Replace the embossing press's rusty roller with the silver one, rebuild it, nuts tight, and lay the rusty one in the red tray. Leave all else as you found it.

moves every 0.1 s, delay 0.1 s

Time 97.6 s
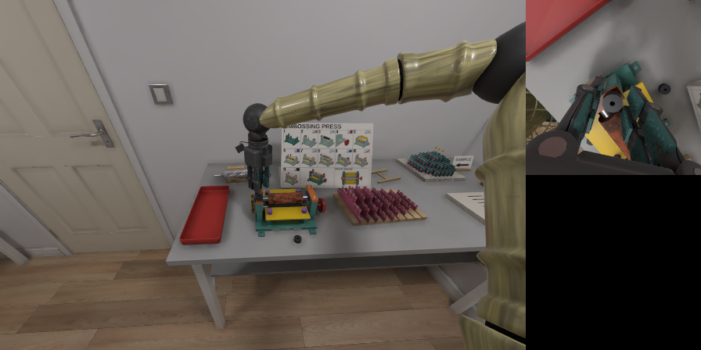C533 R495595377500600500577500563034e598501327

R500499500500554500500
R500500500500554500500
R499500500500554500500
R499499499500554500500
R500499500500554500500
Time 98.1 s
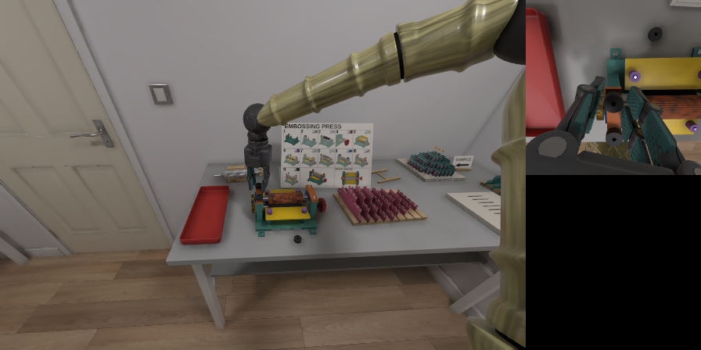C533 R495595377500600500594500465034e586487318

R500500500500555499500
R499500500499554499500
R499499499500533500466
R500499500500490500500
R502500500500457500500e527517517
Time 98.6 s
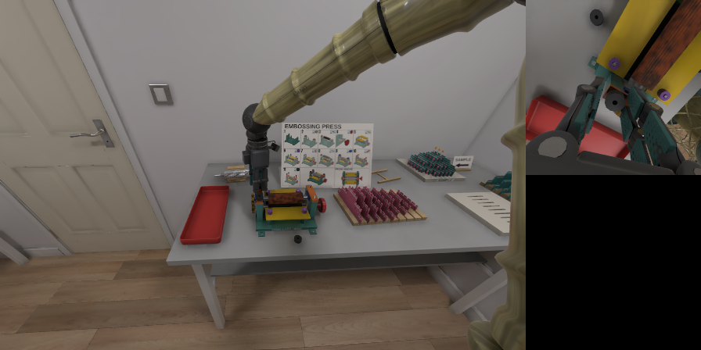C533 R495595377500600500533500406030e574477310

R502501501500446500500
R501501502500445500500
R501501502500445501500
R501501502500444501500
R501501503501444501500
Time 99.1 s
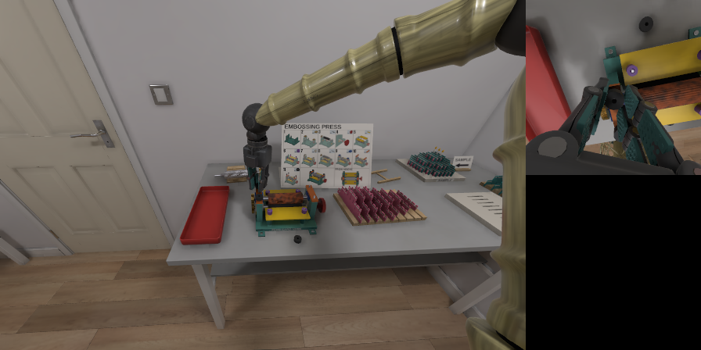C533 R494595376500600499594499467023e587487319

R500501503501445501500
R500501503501445501500
R500501503500445501500
R499501503500444501500
R499500503500444501500
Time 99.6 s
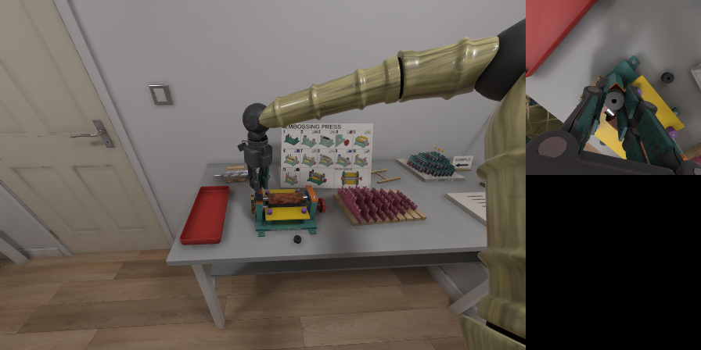C533 R495595376501600499576500565023e599503328

R499500503500445501500
R499500502500445501500
R498499502500447501500
R498499501500447501500
R498499501500447501500
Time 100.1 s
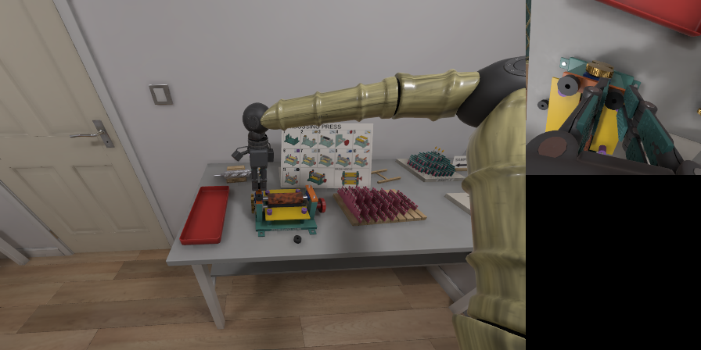C533 R495595377501600500483501598023e605515335

R498498501500447501500
R498498500500447501500
R499498500499447501500
R499498500499447501500
R499497499500447501500
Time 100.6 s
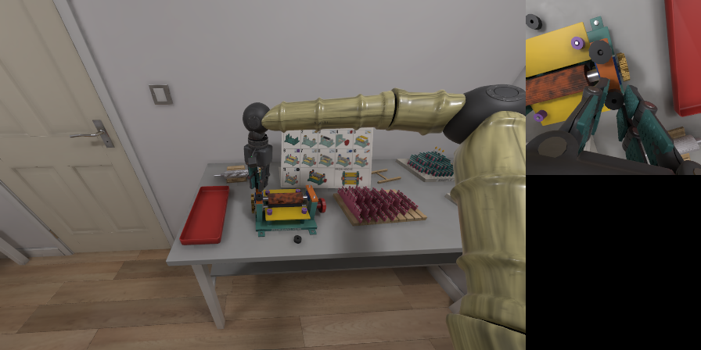C533 R495595377501600500408501539023e608526339

R499497499500448500500
R500497499500448500500
R500496499500447501500
R501496499500449500500
R501498500500467500500
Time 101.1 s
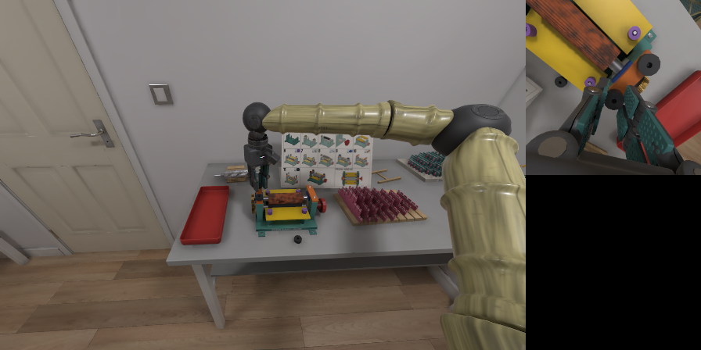C533 R494594377500600500424500435023e610536343

R499501500500486500500
hold
hold
R498488503500506500500
R495478509500513500500
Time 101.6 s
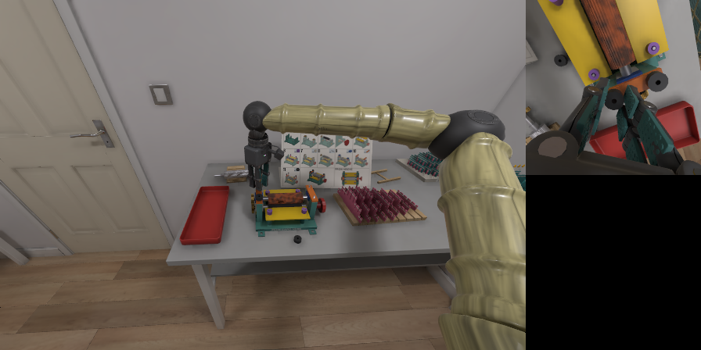C533 R494594377500600500439500421023e610536343

R486479524500524500500
R477488539500535499500
R473498547500540499500
R473508547501541500500
R478524539501541500500
